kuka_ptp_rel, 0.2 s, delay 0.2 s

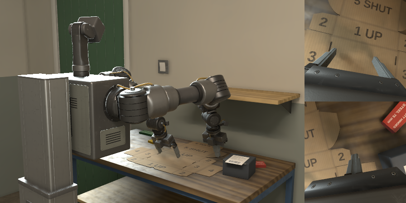R joints 96 17 -121 70 -53 -1 -35, 703 -202 51, 34 1 -94, 3 -100 0, 0. L joints 97 -2 -126 87 -55 -21 2, 615 38 27, 50 2 -87, 3 -100 0, 110. Torso joints 701. Base. Camera -758 -1097 598, 73 66 -17, 67 -74 -1

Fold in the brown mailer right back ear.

R: PTP_REL {A1 -0.39, A2 -0.45, A3 -0.14, A4 -1.17, A5 0.18, A6 0.52, A7 -0.45}
L: PTP_REL {A1 -1.03, A2 -0.19, A3 -0.36, A4 -1.32, A5 0.73, A6 -0.06, A7 -0.93}
